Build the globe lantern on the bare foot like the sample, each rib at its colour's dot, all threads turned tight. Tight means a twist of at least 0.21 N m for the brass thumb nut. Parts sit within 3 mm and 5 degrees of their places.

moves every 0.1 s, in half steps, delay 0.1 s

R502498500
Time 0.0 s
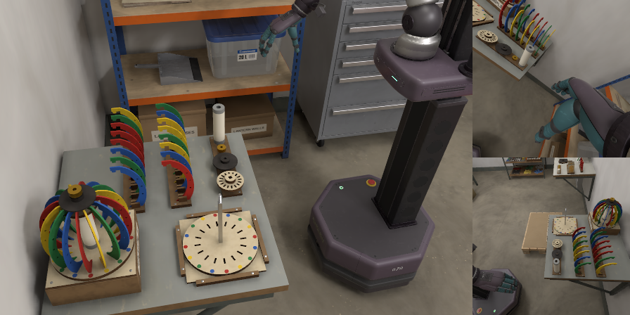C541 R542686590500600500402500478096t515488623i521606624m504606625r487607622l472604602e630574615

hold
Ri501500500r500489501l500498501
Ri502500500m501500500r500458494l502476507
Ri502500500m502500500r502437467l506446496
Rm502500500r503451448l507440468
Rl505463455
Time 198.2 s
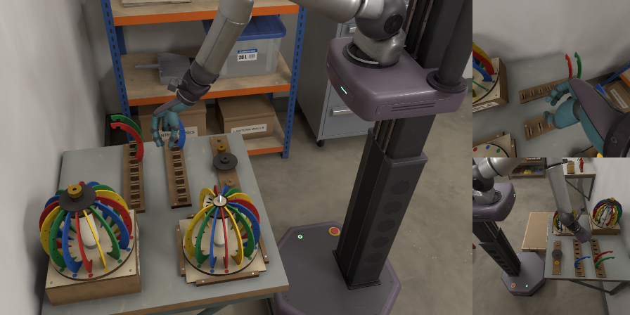C541 R454703490493587452415521549018t515530624i523563625m507564625r490540566l479539560e514577473

R451496569522574516500
R449498569521574521500
R444496574520572525500
R439498578518570525500
R435500581513566522500
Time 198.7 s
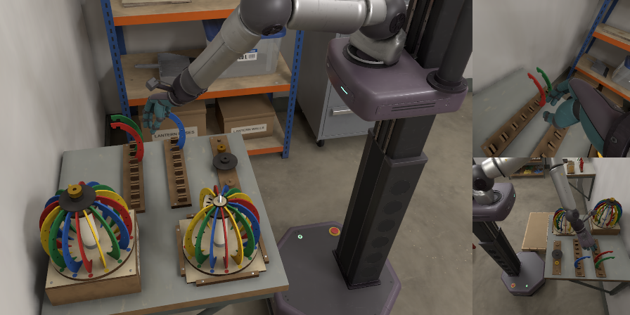C541 R442702507462590478453502588018t515530624i523563625m507564625r490540566l479539560e518589456

R436506577509556518500
R446516561504538511500
R462524539503520505500
R477522517
R489518506
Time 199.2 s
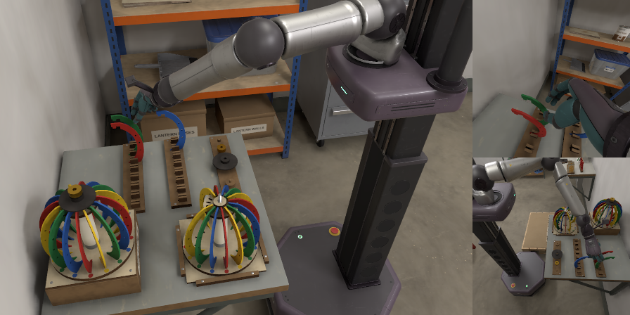C541 R429705521450587497484494599018t515530624i523563625m507564625r490540566l479539560e516606453

hold
hold
hold
R493512503498500502500t500505500i500496500m500495500
R488522502
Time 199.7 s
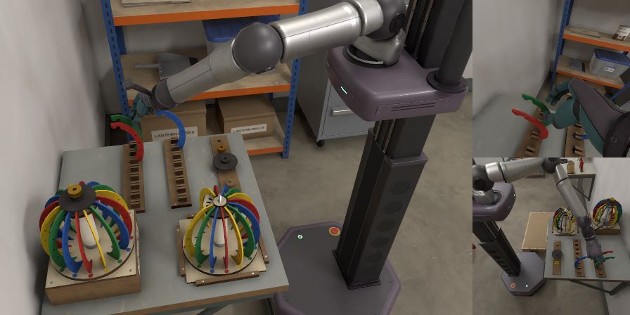C541 R428707521450587497484494599018t515530624i523563625m507564625r490540566l479539560e516610454

R486526502t500505500i500496500m500494500
R490520500t500504500i500495500m500494500
Rt500504500m500494500
Rt500504500i500495500m500494500
Rt500505500i500495500m500498500
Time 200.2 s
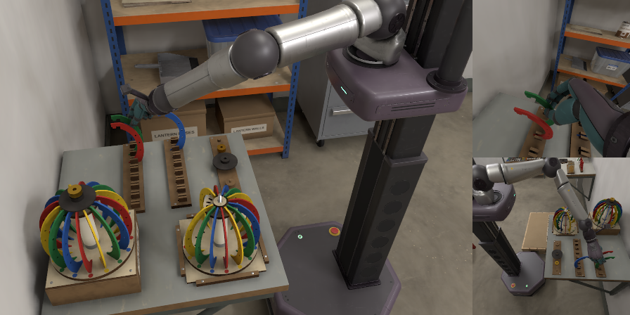C541 R426711521450586497484495599003t515537625i523556625m507554626r490540566l479539560e515614456

Rt500499500i500495500
Rt500505498i500499499m499496498r500500499l500500499
Rt501511496i499497498m499493497r500500497l500500498
Rt501516494i499497497m499492496l501500497
Rt501514495i499496498r500500497
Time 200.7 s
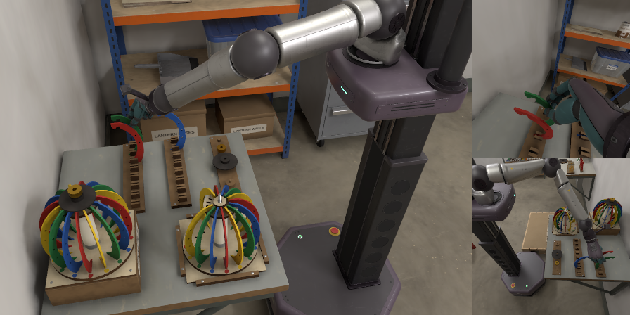C541 R426711521450586497484495599000t515538624i524553625m506553626r490540564l479539558e515614456

R502498502i499495498r500500497l501501497
Rr500499498
Rm500494497
Rr500498499
Rr499499498
Rm499494497
Rr500499498
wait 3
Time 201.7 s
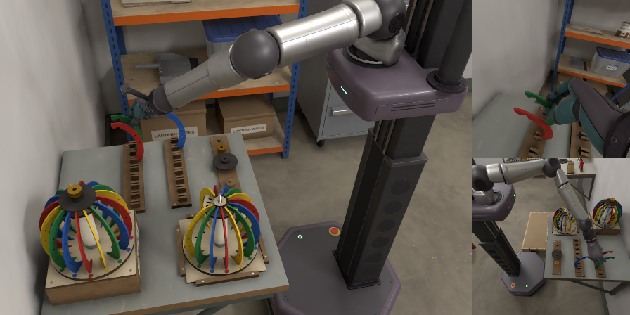C541 R425711521450586497484495599000t515539624i524554625m507553626r490538559l479540555e515614456

hold
R502490502
R502480502
R502464502
R502452502
R502440502
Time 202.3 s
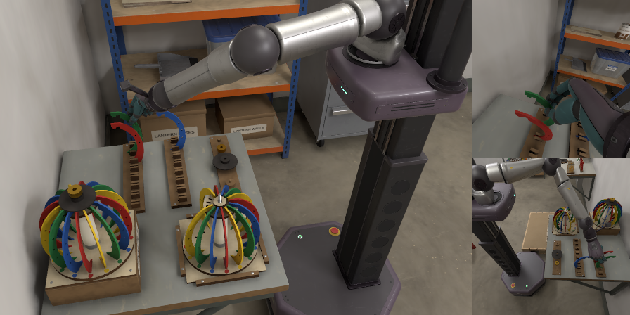C541 R425707521450586497484495599000t515539624i524554625m507553626r491538559l479540555e515611456

R504434503500498500500
R512422504500496500500
R521406505500490500500
R531382509500474500500
R541364510500456500500
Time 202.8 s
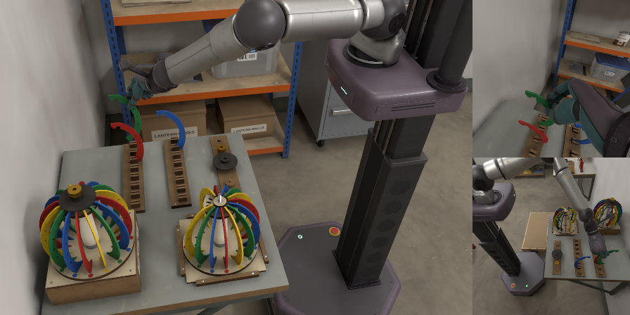C541 R427691521450586495481494598000t515539624i524554625m507553626r491538559l479540555e516597456

R550356504500438500500e538316579
R559366485500426500500e552320597
R568402454500420498500e555356587
R570444426500418498500
R567490409500418500500
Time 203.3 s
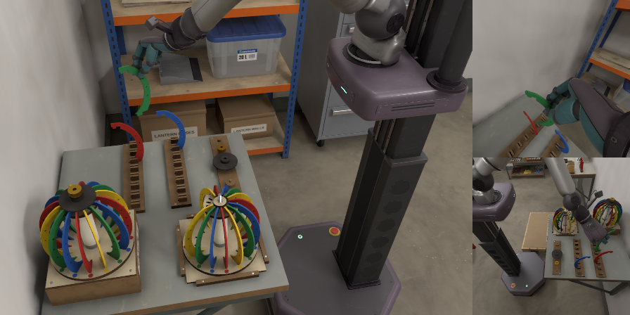C541 R439664517458587473437494578000t515539624i524554625m507553626r491538559l479540555e525561470

R557522404500420500500
R551544405500420500500
R547554406500418498500e467530517
R544558410498418498500e460542512
R545558408498418498500
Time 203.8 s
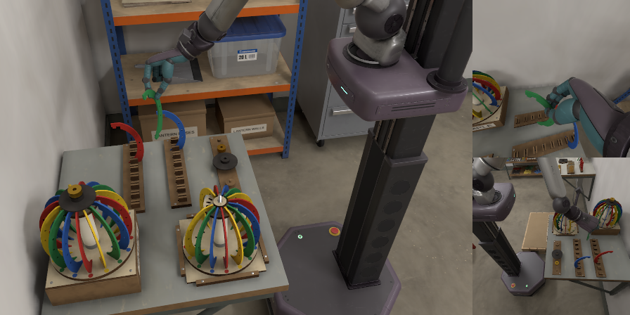C541 R452669495481587455404494528000t515539624i524554625m507553626r491538559l479540555e526556477

R545560408500420500500
R545562404500420500500
R545564402500420500500
R546564396500420500500e467568477
R552566389500420500500e473570464
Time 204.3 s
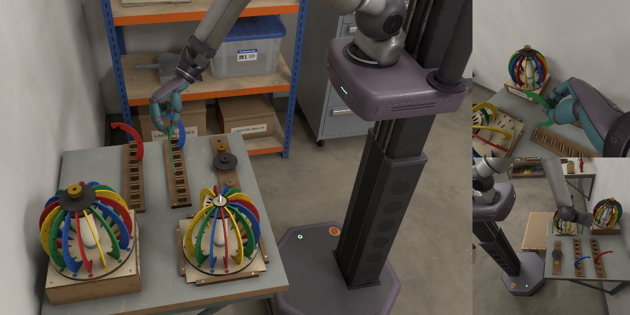C541 R462682474510587452405494468000t515539624i524554625m507553626r491538559l479540555e518567477

R557570381500420500500e481572453
R559570380500426500500e488570450
R558570385500438502500e494568448
R550560411500456502500
R542550440500474500500
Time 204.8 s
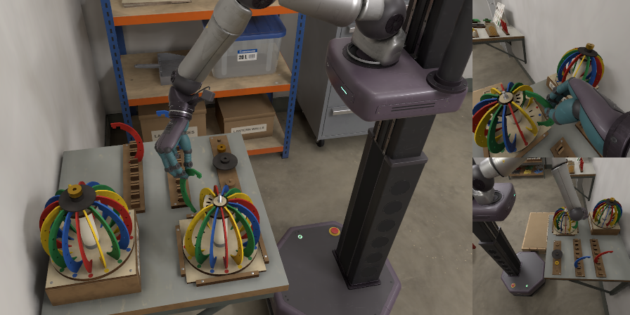C541 R474698449533588465436494424000t515539624i524554625m507553626r491538559l479540555e515581468

R527538470500488500500
R514530488
R506522499
R502514502
hold
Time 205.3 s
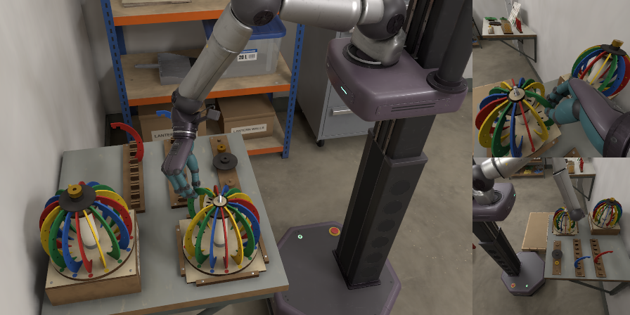C541 R479705443536588468442494419000t515539624i524554625m507553626r491538559l479540555e514588464

R502502502
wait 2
R502498502498500500500
R503500505498498502500
R503502505
R503504505498498502500
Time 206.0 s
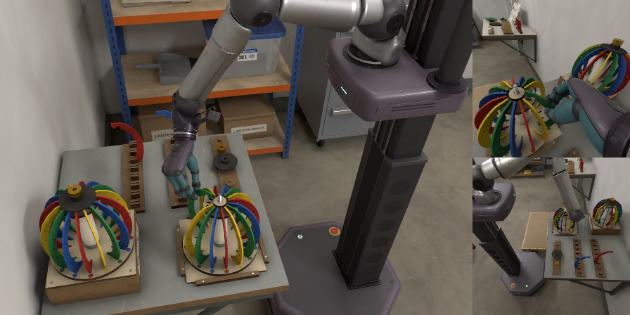C541 R479706443536587467443493418000t515539624i524554625m507553626r491538559l479540555e514589464

R504506503
R502506502
R502508502
R502508502
R502508502
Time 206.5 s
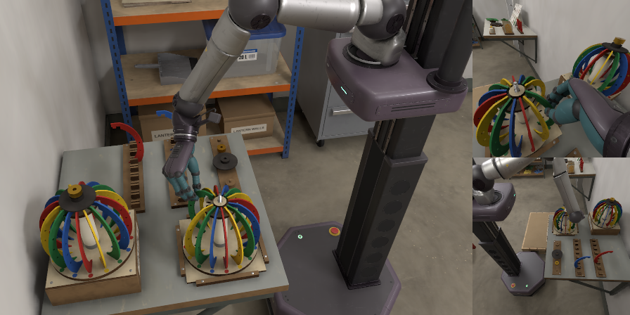C541 R479708444536587467443492418000t515539624i524554625m507553626r491538559l479540555e513591464

R502508502
R502508502
R502508502
R502506502
hold
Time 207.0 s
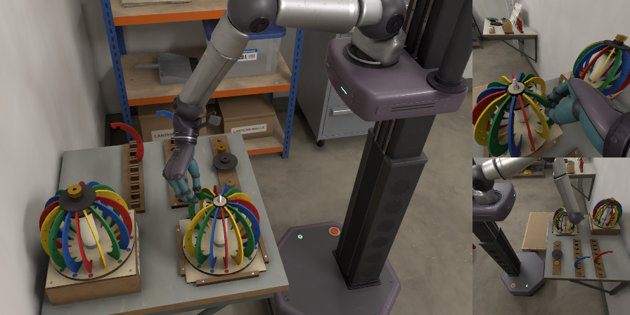C541 R479710444536587467443492418000t515539624i524554625m507553626r491538559l479540555e512592465

hold
R502498502
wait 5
Rt501509497i499496499m499496498
R502496502t500503499i500499499m500499499
Rt500499500i500501500m500501500
R499492506500502500500t500497500i500503500m500503500
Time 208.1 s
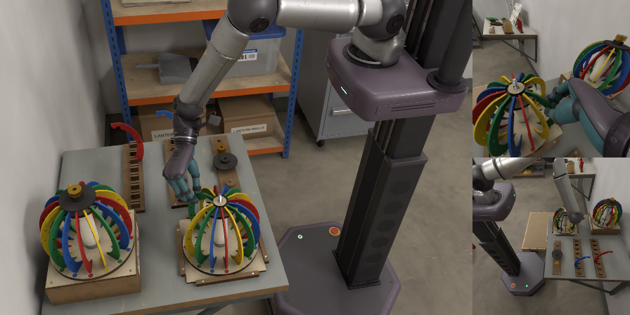C541 R479710444536587467443492418001t515538624i524554625m507554626r491538559l479540555e512592465

R491476521500506500500t500495500i500505500m500506500r500500501l500500501
R479458543500514500500t500491500i500508500m500510499r500501503l500500502
R474460575500536500500t500494500m500507499
R479474600498556500500t500497500r500502505l500500502
R485488611498572500500l500500502
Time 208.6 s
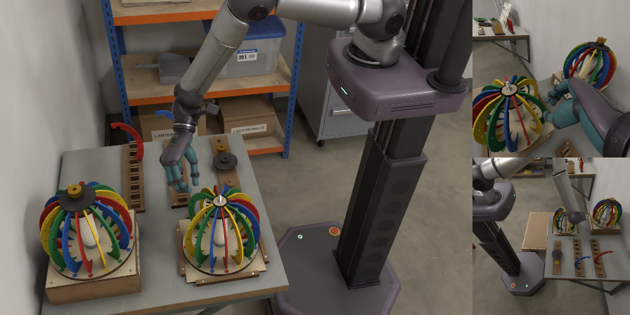C541 R475704451531587463433493426018t515530624i524563625m507564625r491539562l479540557e512588468

R490494608500576500500
R491496596500578498500l500500502e497478532
R494498590500578498500e499484522
R495498584500580498500e502484512
R496498580500580500500e503486509
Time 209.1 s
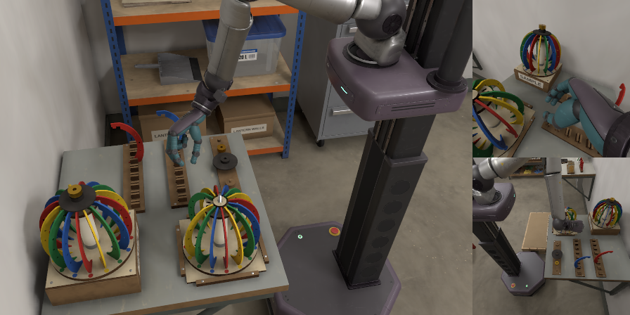C541 R472703473507587451404493474019t515530624i524563625m507564625r491540565l479540559e511582477

R496498578500578500500e504488501
R494498576500578500500e505492493
R495496574500578500500e509492483
R495496572500580500500e512494476
R495496574500580500500e513496470
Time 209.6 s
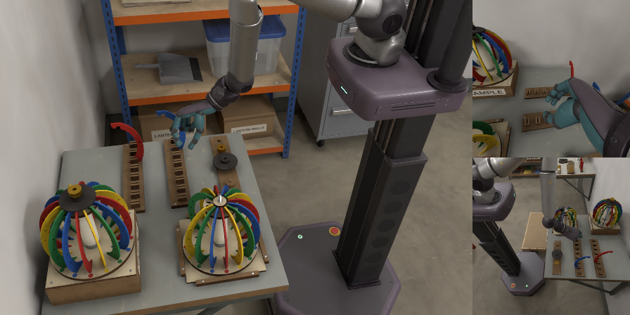C541 R469703489478587455406493533019t515530624i524563625m507564625r491540566l479540559e512579477

R493498574500580500500e513498466
R492498576500578500500e514502462
R490498577500578500500e515506458
R487496585500578502500e515510454
R486496591500578502500e514520451
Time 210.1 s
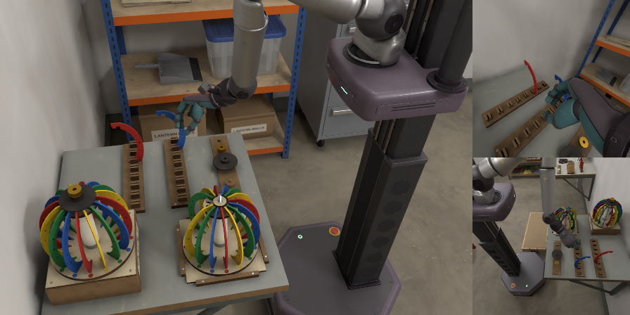C541 R467702507457587475440494580019t515530624i524563625m507564625r491540565l479540559e514578471

R483500595500574502500e509532453
R480504590500564500500e508542451
R479514568500542500500e499550465
R479520543500522500500
R484522522
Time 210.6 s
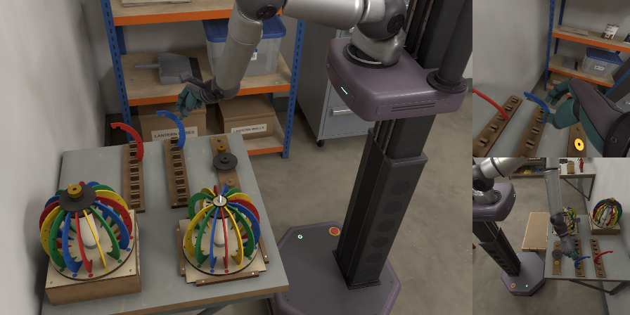C541 R463704526450586496482494598019t515530624i524563625m507564625r491540566l479540559e516585463

R490518513
R495510505
hold
hold
hold
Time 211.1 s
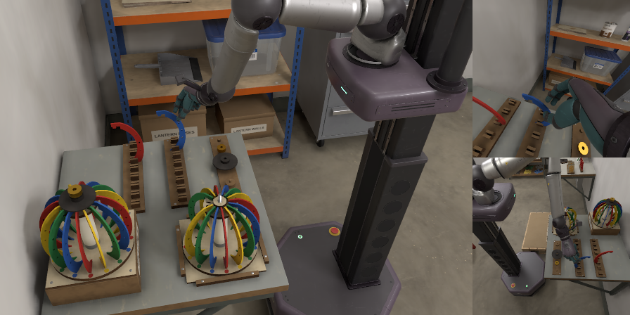C541 R461707527450587497484494599019t515530624i524563625m507564625r491540566l479540559e514590462

R494510501t500505500i500496500m500496500
R488522500
R486524500i500496500m500496500
R490518500t500504500i500496500m500495500
R496508501t500504500i500496500
R502504502498502502500t500504500i500495500m500495500
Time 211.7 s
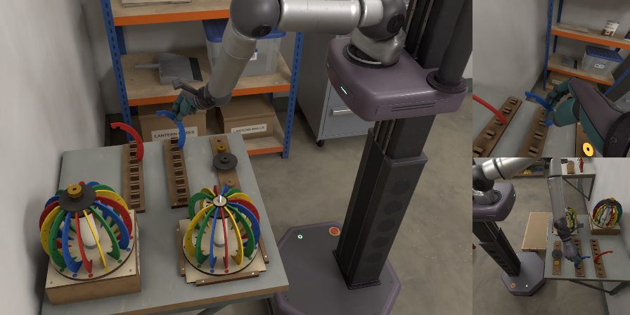C541 R459710527450586497484494598008t515535624i524558625m507559625r491540566l479540559e513594462

Rt500504500i500495500m500495500
R502500502t500502500i499495500m500495500
R502500502500500500500t500503499i499499499m499499499
Rt500508497i499498499m499498498r499501499l500500499
Rt501514495i499496498m499496497r500500497l500500497
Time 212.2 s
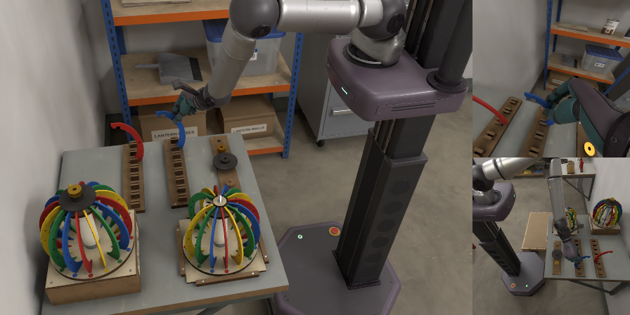C541 R459711527449586497485495599001t515537625i524553626m507554626r491540566l479540559e513594462

Rm500495497r500500497l501500497
Ri498494497m500494497r500500497
Rr499499498l501501498
hold
Ri499494498r500499498
Rr500499498
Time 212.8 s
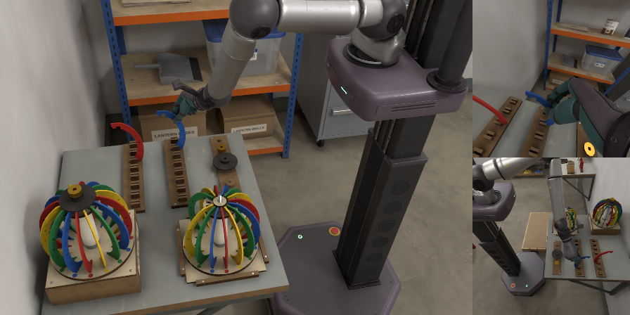C541 R459711527449586497485494599000t515540624i523554625m507554625r490539561l479540555e513594462

Rr500499498
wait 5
R502490502
R502480502
R502462502
R502450500
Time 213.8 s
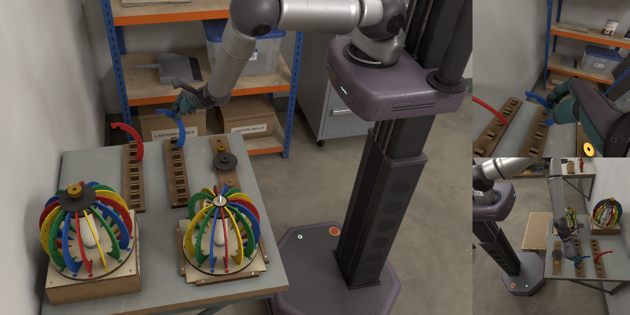C541 R459709527449586497485494599000t515540624i524554625m507554625r490538559l479541555e513593462

R502440500
R503440496500498500500
R504450474500486500500
R504466446500472500500
R506484420500452500500
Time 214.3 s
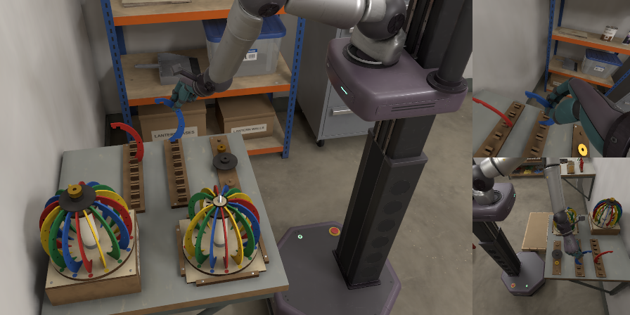C541 R459698525450586495480494598000t515540624i524554625m507554625r490538559l479541555e517582462

R508496406500436500500e496456550
R507502402500424500500
R506502406500420500500
R503502412498420500500
R505502418498420500500
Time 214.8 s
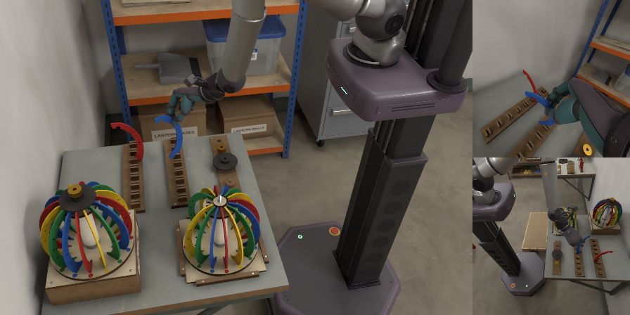C541 R460697504458587473436494577000t515540624i524554625m507554625r490538559l479541555e517573472

R504502422498420500500
R503502426500420500500e483500556
R503502428500418500500e484506550
R501504427500418500500
R501504427500420500500
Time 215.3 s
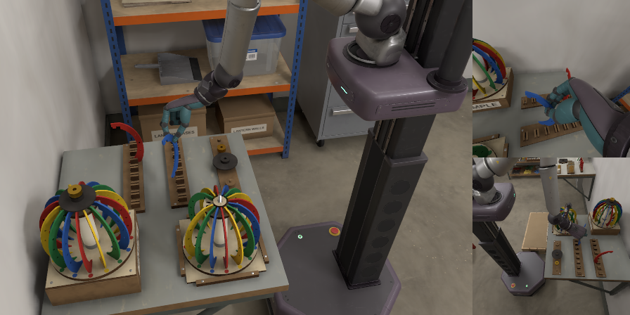C541 R461697486481587454404494528000t515540624i524554625m507554625r490538559l479541555e514572484

R501502427500420500500
R501502427500420500500e487520516
R501502427500420500500
R502504423500420500500
R500502421500420500500
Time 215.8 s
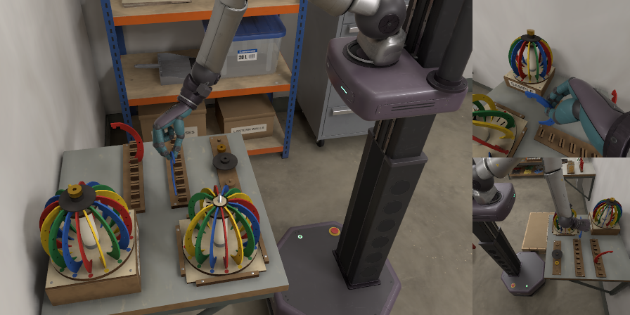C541 R462698469510587452405494469000t515540624i524554625m507554625r490538559l479541555e511575489

R503504417502420500500
R503504413502420502500
R508504406500420502500
R515504403500422500500
R535508404500426500500
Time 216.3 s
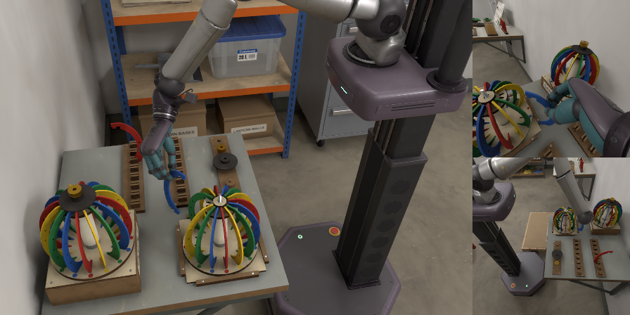C541 R463699451535587466439493421000t515540624i524554625m507554625r490538559l479541555e509584483

R554514413500432500500
R564518437500450500500
R560518465500470500500
R543520486500486500500
R525520496
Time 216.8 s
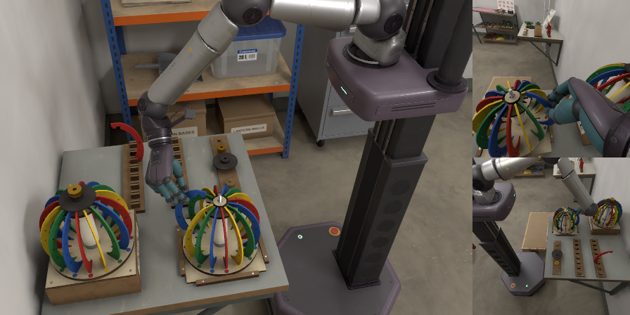C541 R474703436545588483475494403000t515540624i524554625m507554625r490538559l479541555e510592471

R510516500
R504512501
hold
hold
hold
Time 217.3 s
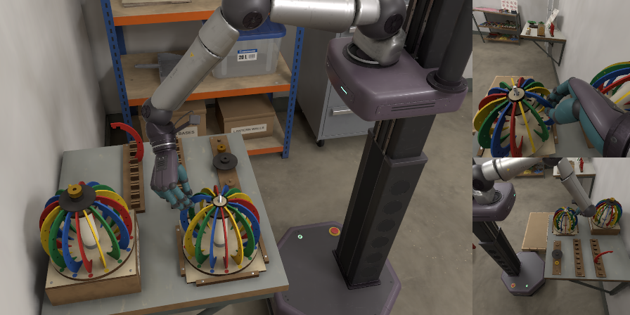C541 R476706436545588484477494403000t515540624i524554625m507554625r490538559l479541555e509594470

R501500506500500498500
R503502509501500496500
R503504509
hold
R502502502
hold
